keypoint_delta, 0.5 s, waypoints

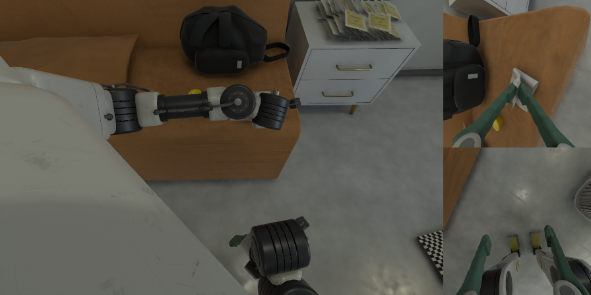R 85 641 47, -2 100 -1, 72 0 -69, 124. L 105 611 513, -4 75 67, 3 67 -74, 2. Camera 1110, 0 86 51, 100 0 0

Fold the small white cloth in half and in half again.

R500500500 L498518485501500501500484515
